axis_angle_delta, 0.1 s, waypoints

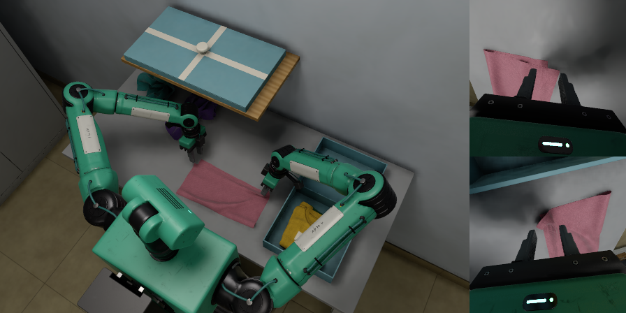R 485 -51 55, -20 23 -95, -98 -3 20, 40. L 474 261 53, -20 -10 -97, 98 0 -21, 40. Base. Camera -96 -393 1452, 39 32 -86, 52 -85 -8

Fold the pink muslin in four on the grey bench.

right position: 0.1 0.0 0.9; rotation: -0.01 -0.99 -0.13 2.8
left position: 0.0 0.0 0.9; rotation: 0.00 -1.00 -0.05 3.0
base: 0.0 0.0 0.0
